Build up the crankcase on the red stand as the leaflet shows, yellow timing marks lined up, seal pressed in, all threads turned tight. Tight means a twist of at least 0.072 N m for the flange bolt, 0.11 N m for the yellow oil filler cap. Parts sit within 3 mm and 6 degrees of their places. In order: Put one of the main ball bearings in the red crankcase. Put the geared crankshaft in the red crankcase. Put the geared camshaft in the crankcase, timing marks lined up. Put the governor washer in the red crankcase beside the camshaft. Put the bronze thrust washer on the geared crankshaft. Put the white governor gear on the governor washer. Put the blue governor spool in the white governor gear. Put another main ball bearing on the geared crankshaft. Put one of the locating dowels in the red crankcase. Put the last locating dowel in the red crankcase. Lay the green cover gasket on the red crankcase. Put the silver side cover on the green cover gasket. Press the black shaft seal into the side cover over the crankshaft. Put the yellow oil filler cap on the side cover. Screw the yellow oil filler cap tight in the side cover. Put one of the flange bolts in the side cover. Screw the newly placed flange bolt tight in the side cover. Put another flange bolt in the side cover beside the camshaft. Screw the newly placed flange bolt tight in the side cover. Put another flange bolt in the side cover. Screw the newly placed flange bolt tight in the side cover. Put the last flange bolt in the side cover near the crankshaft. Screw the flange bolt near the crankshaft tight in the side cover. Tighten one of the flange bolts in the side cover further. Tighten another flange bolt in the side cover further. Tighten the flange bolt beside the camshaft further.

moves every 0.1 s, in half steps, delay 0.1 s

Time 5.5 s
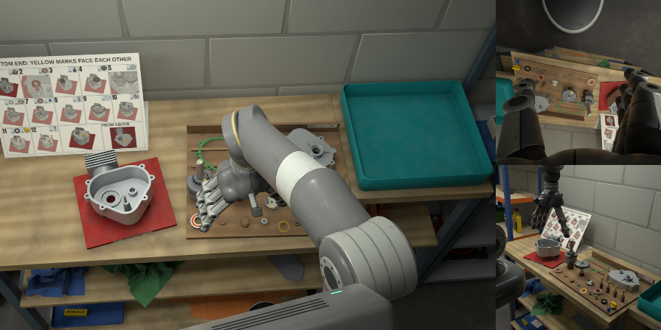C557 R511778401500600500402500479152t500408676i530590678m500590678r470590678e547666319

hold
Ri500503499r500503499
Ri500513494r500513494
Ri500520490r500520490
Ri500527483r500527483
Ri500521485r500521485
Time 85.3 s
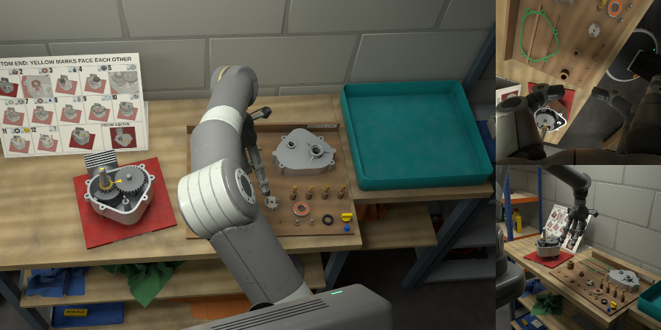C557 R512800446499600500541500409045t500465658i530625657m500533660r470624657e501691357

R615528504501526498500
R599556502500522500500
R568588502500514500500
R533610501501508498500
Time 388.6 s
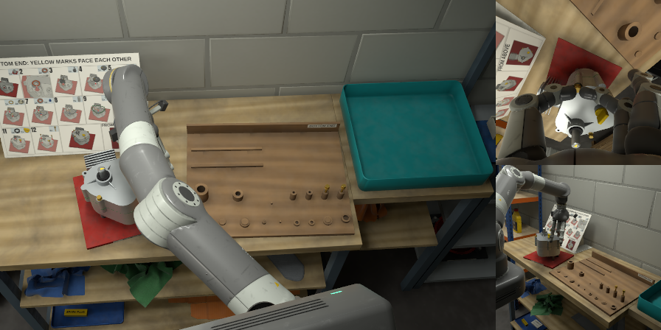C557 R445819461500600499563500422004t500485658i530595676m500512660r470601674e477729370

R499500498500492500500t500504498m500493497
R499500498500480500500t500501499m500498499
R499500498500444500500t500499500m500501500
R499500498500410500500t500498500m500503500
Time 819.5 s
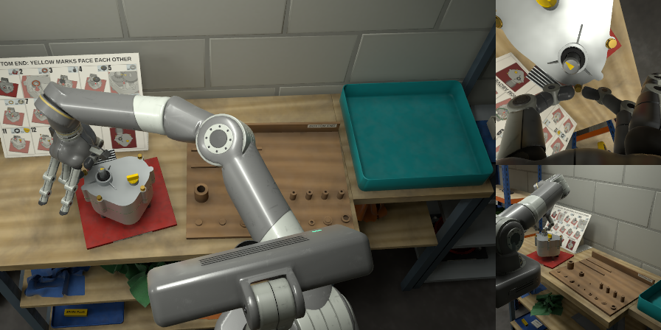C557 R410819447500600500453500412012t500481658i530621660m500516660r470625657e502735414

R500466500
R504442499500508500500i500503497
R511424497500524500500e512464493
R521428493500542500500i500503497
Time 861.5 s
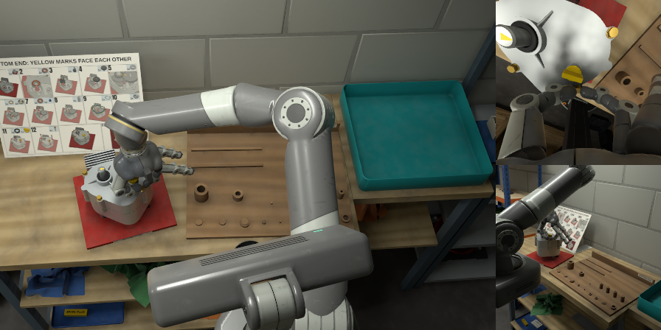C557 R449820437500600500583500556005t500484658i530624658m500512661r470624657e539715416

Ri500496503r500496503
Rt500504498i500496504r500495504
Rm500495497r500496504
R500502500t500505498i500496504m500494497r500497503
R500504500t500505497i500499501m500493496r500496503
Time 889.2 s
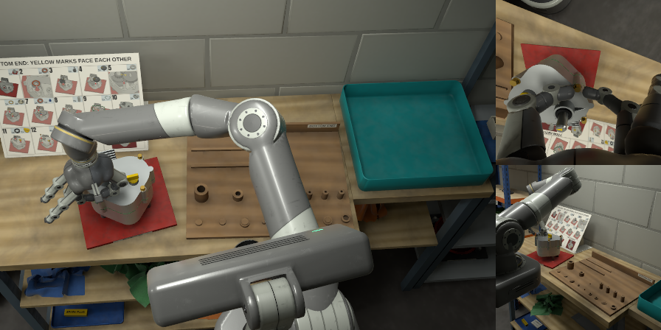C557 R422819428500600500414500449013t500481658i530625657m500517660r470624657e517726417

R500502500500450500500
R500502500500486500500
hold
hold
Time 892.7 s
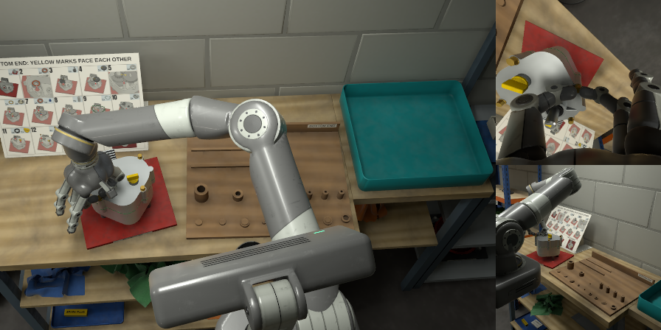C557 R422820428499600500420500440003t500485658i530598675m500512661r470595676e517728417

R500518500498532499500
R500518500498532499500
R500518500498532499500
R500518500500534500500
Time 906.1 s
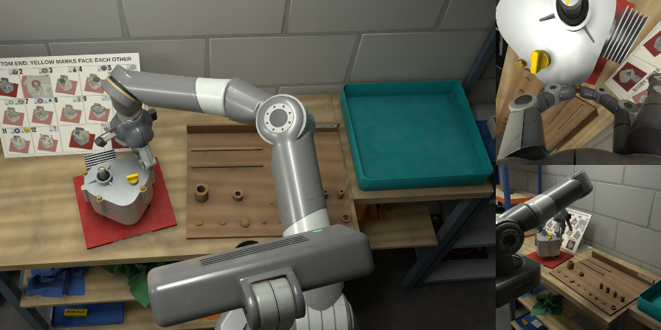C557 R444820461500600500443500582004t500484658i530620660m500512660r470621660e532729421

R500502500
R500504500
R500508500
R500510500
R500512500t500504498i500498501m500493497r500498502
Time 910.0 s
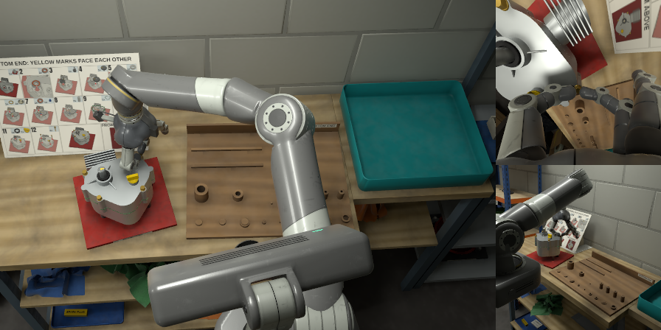C557 R444820461500600500530499595006t500483657i530602673m500513659r470601673e531727421

R500496500500498500500t500499500i500510494m500502500r500510495
Ri500515490m500502500r500516490
Rt500500501i500516489m500502501r500516489
Ri500513490r500512491
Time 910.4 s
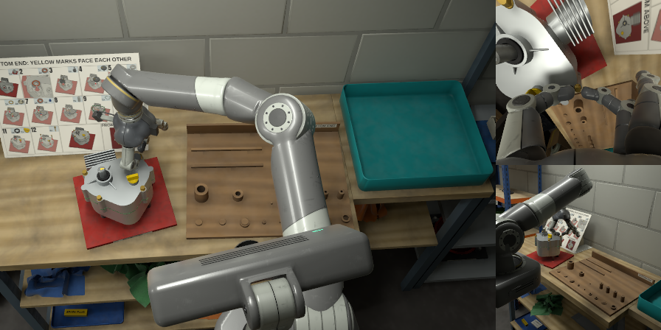C557 R444819461500600500528500596011t500482657i530612667m500516659r470613666e531727420

Ri500509493r500508493
hold
Ri500503498r500502498
Rr500505496
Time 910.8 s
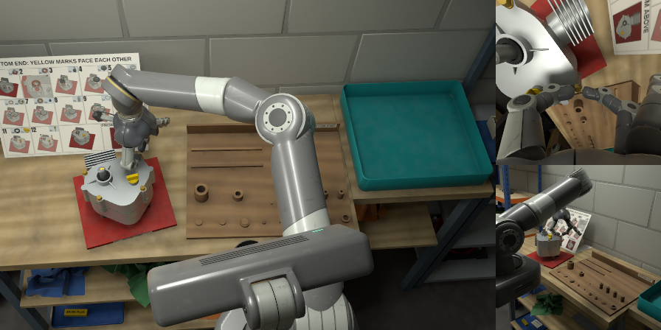C557 R444819461500600500528500596012t500482658i530624658m500516660r470620661e531727420

R500502500500498500500r500505496
R500506500i500501499
R500504500500498500500
Rr500501499
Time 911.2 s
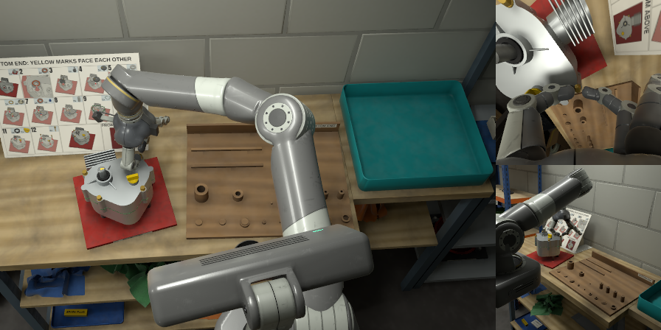C557 R444820461500600500527500596012t500482658i530623658m500516660r470624658e531727421

hold
hold
Rt500505500m500495500
hold
Rt500505500m500495500
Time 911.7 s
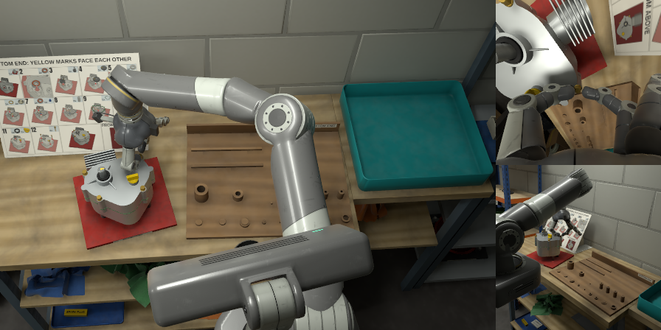C557 R444820461500600500527500596007t500484658i530623658m500514660r470623658e531727421

Rt500499500m500495500
Rt500502498i500500499m500495497r500500499
Ri500499501r500499501
Rt500505498i500499501m500495497
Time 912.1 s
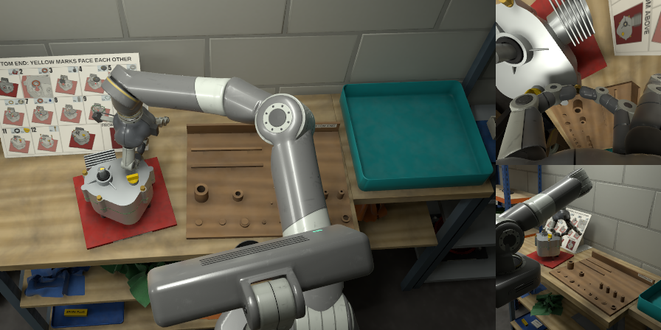C557 R444820461500600500527500596004t500484658i530621660m500511660r470621660e531727421

Rt500505498r500501499
R500502500i500499500m500493497r500499500
R500504500t500505497i500499501m500492496r500499501
R500508500t500506497i500498501r500496503e503510505
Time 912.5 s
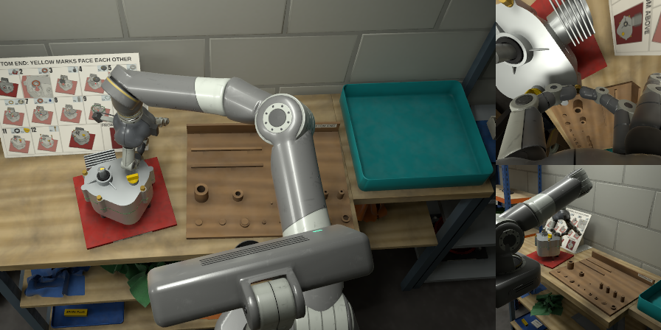C557 R444820461500600500527500596004t500485658i530620661m500512660r470620661e531727421

R500510500i500496503m500491495r500495504
R500512500t500506497m500490495r500497502
R500516500t500507497i500495503m500489495r500497502
R502518501t500507496i500496503r500496502
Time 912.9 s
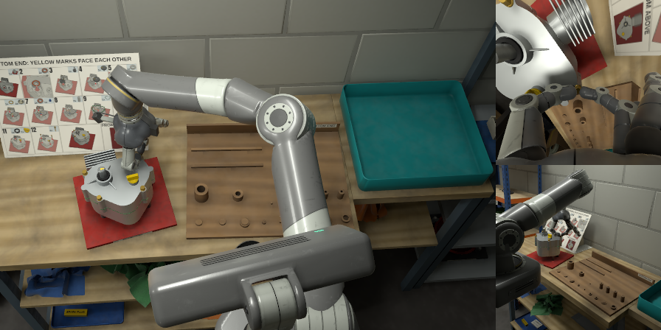C557 R444820461500600501527499596004t500485658i530616664m500512660r470616664e531728421

Rt500508496i500497502m500488494r500496503
hold
Ri500498502m500486494r500498501
hold
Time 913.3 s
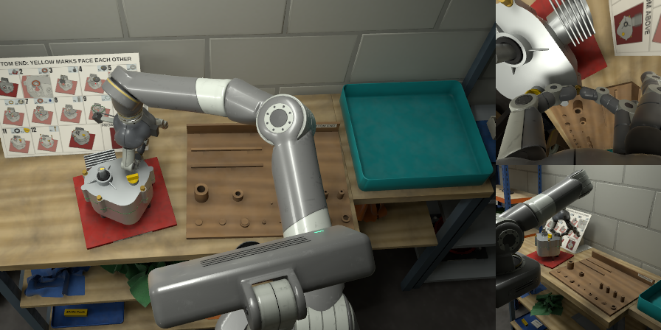C557 R444820461500600501527499596004t500485657i530613666m500512659r470612667e531728421

Rt500509496i500497502m500485493r500498501
Rt500510495i500499501m500484492
R500516500498506499500
R502516501500518500500t500511495i500499500m500483492r500498502
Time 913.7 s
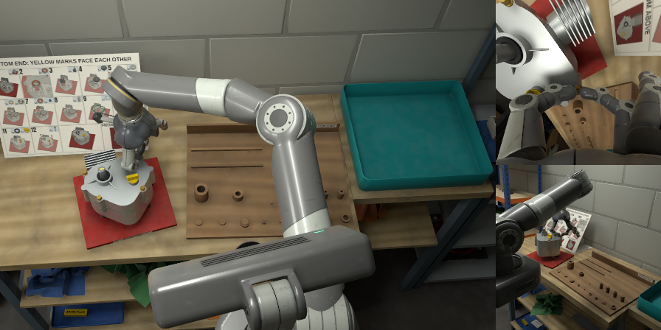C557 R444820461500600501527499596004t500485657i530611668m500512659r470610668e531728421

R502516501500528500500i500501499m500482491r500498502
R502516501498530499500t500512494i500500499r500497502
R502516501498530499500i500497502m500481490
R502516501500530500500
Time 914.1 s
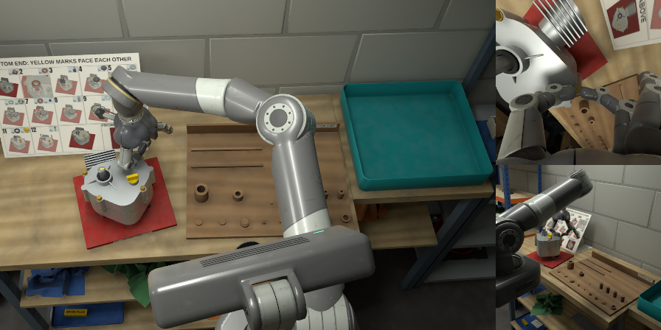C557 R444820461500600500546500589004t500485657i530611668m500512659r470607670e531728421

R502516501501530498500t500513493i500495503m500480489r500498501e501512504
R500516500499532498500
R500516500498532499500t500514493i500497502m500478488r500498501
R501516498500530500500
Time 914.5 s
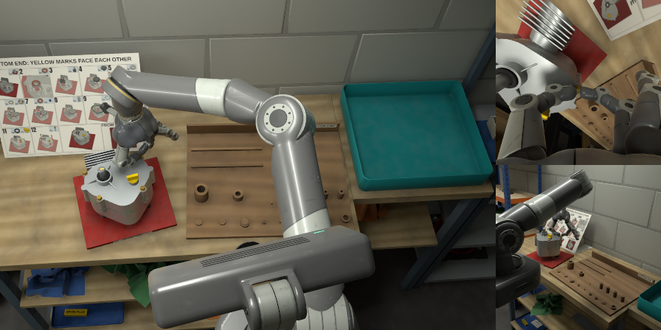C557 R444820461500600500566500575004t500485657i530605671m500512659r470605671e531728421

R501516498500530500500t500514492i500498501m500477487r500498501
R501516498500530500500
R501516498500530500500t500515492i500498501m500476486r500497502
R501514498498532499500t500515491i500498501m500476485
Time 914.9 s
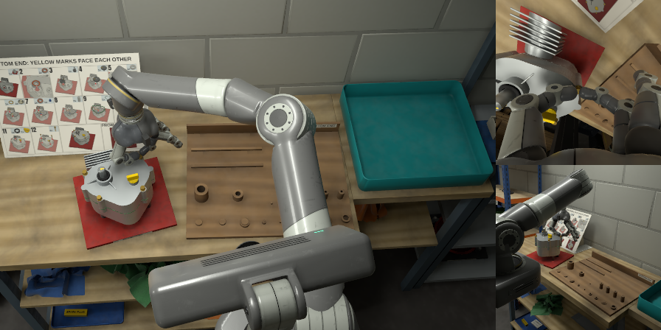C557 R444820461500600501581500558001t500486657i530603672m500511659r470603672e532728421

R501514498498532499500
R501514498498530499500i500497501m500476485r500498501e501510504
R501514498501524498500t500515490i500497501m500476484r500497501e501512504
R501514498501512498500e499508502
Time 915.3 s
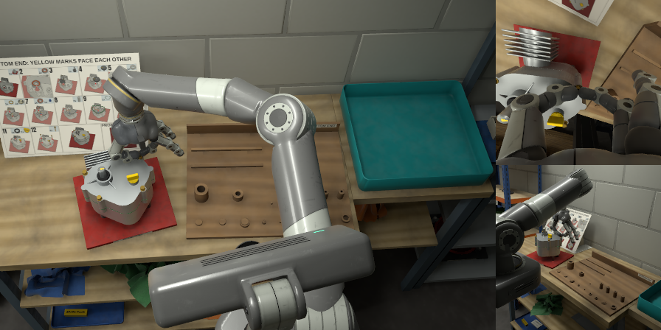C557 R444820461500600500593500538000t500487657i530600674m500510658r470601674e532728421

Rt500516490i500498501m500474483r500498501e499506502
Rr500498501
Rt500516490i500498501m500476484
R502514501t500516491i500498501m500478486r500498501
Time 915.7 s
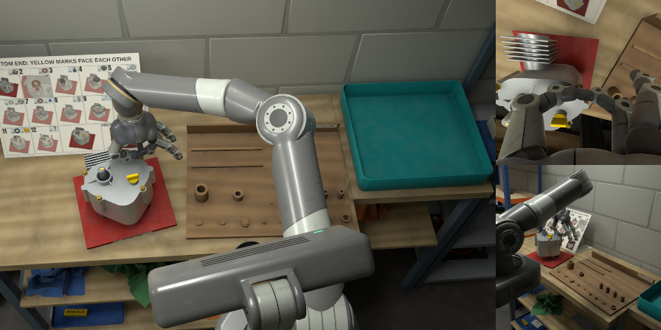C557 R444820461500600501594500535000t500489655i530598675m500504655r470598675e531728421

Ri500498501r500498501
R505510504t500513493i500502499m500482488r500502499
R507502504498498499500t500504499i500513493m500495497r500514492
R507496504500494500500t500495502i500522487m500509503r500523486
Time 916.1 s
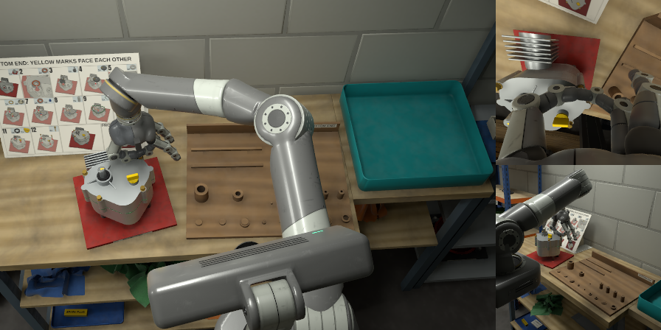C557 R443820460500600501593499536000t500489655i530598675m500503655r470598675e531728421

R507496504500492500500t500492503i500517489m500513505r500520487
R504494501i500515489r500514489
R500496500499498502500i500510492m500509504r500508493
Ri500506495m500505502
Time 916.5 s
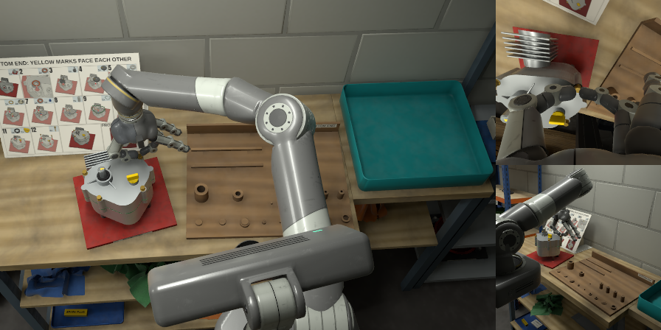C557 R444819461500600500592499539009t500482657i530621660m500515660r470621660e532727421

Rm500501500
hold
Ri500502498
hold
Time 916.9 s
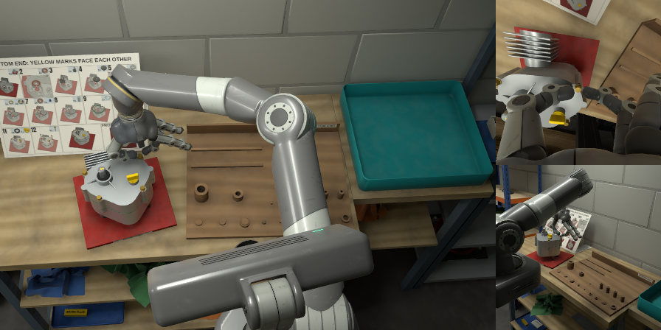C557 R444819461500600500592500540013t500481658i530623659m500517660r470624657e532727421

hold
R500500500500458500500
R500500500501418498500i500503497
R500500500501406498500e499504502
R500502500500406500500
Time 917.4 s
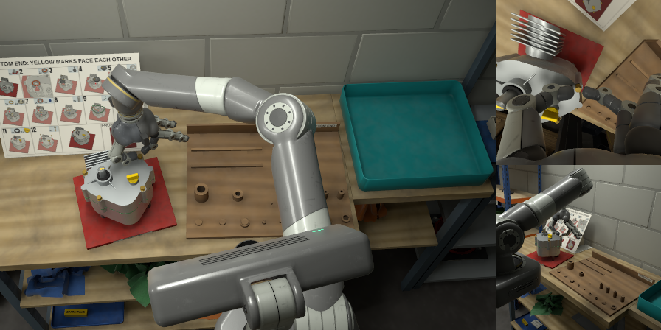C557 R444819461500600501569499573013t500481658i530623659m500517660r470624657e531727421

R502502501498404499500
R500500500498412499500e499506502
R498502499500446500500
hold
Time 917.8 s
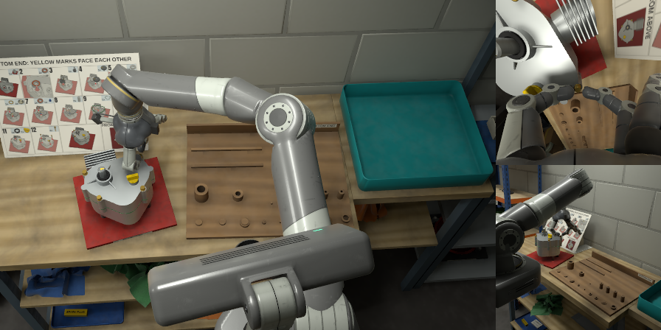C557 R444819461500600500508500600013t500481658i530622659m500517660r470624657e532728421

hold
hold
Rt500504500i500502498m500496500
R502500501500500500500t500505500m500495500
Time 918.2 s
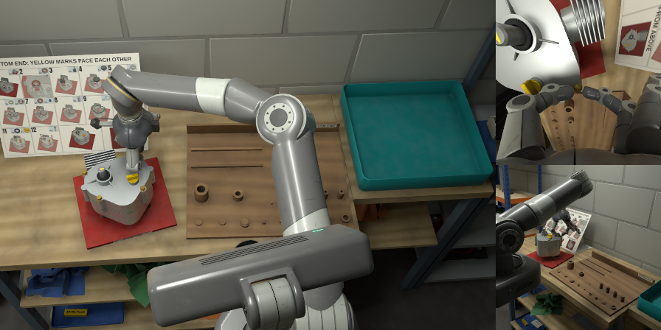C557 R444820461500600500505500600011t500481658i530622659m500516660r470624657e532728421

Rm500495500
R500500500t500504500i500503497m500495500
Rt500499500m500495500
Rt500502498m500495497r500500501
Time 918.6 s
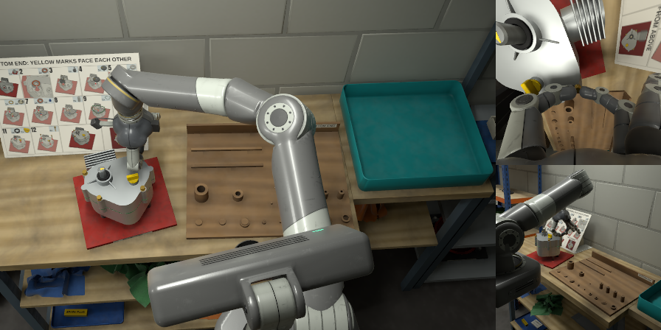C557 R444820461500600500505500600003t500485658i530621660m500511661r470624657e532728421

Rt500509494i500500499m500484489r500496504
Rt500517489i500497503m500475481r500493506
Rt500519488i500494505m500472478r500493506
Rt500519487i500494505m500471478r500492506
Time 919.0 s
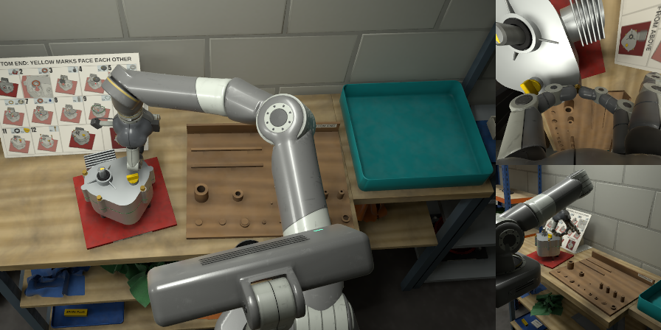C557 R444820461500600500505500600002t500485658i530617664m500510660r470619662e532728421

Rt500519487i500493505m500471478r500492506
R500504500t500519487i500495504m500471479r500492506
R500506500i500496503r500492505
R501510502t500519488m500476483r500492505
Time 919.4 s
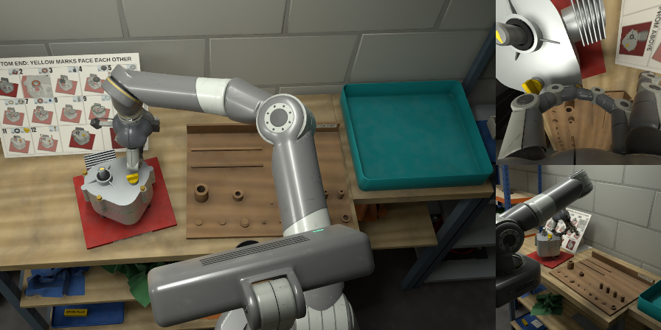C557 R444820461500600500505500600000t500487657i530610669m500505656r470609669e532728421

R501512502r500493504
R501514504t500518489r500493504
R500518506r500494503
Rt500515492m500477484r500495502
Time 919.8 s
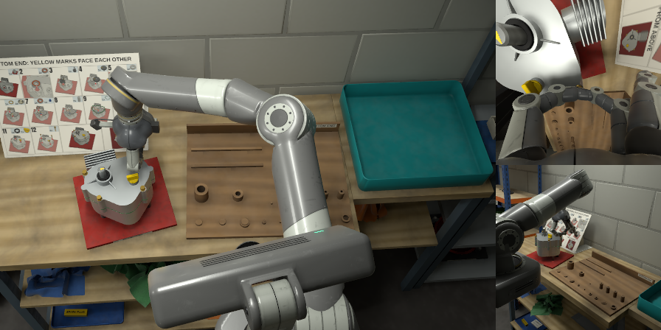C557 R444820461500600501505499600000t500490654i530608670m500503656r470600674e532728421

R501516502
R501516502r500496501
Rr500497501
hold
hold
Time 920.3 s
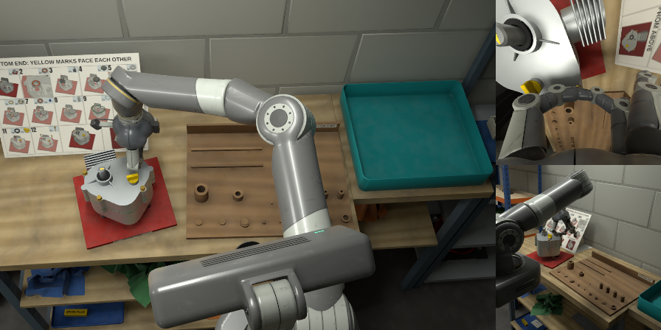C557 R444820461500600501505499600000t500491654i530608670m500503656r470595676e531728421

hold
R501516502500502500500
R502514501500514500500
R502514501498524499500
